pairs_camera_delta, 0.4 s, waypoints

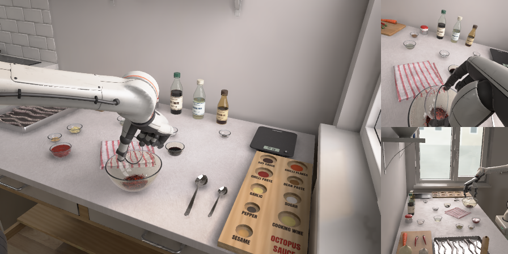R -169 63 846, -40 73 56, 47 -36 81, 51, tips 22 17 176, 22 115 178, 9 64 89, -15 61 79, -31 59 72. Base. Camera 568, 5 -90 -44

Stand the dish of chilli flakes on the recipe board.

position x=+68 y=-24 z=+13 rotation rx=-12.6 ry=+10.0 rz=-24.0 grip=-15 thumb thumb_x=+1 thumb_y=+13 thumb_z=-1 index index_x=+1 index_y=-13 index_z=-1 middle middle_x=+0 middle_y=+0 middle_z=+0 ring ring_x=+0 ring_y=+0 ring_z=+0 little little_x=+1 little_y=-1 little_z=+1 | base forward=+0 left=+0 turn_left=+0.0
